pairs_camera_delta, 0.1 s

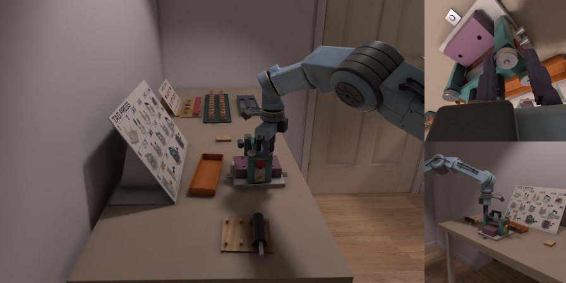R 174 18 941, 2 92 39, -51 35 -78, 32. Base. Camera 529, -3 -91 -41

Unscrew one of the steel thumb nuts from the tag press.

position x=+0 y=+1 z=-1 rotation rx=+0.1 ry=+0.0 rz=+0.3 grip=-32 | base forward=+0 left=+0 turn_left=+0.0
